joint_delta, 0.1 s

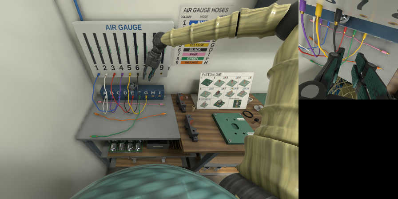R joints 130 38 49 102 -50 -56 52, 757 -125 1165, 6 33 -94, -15 -93 -33, 28. Torso joints 712. Base. Camera 130 -17 1564, 70 -14 -70, -19 -98 0

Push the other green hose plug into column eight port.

R514487521497522454450504 B500500500
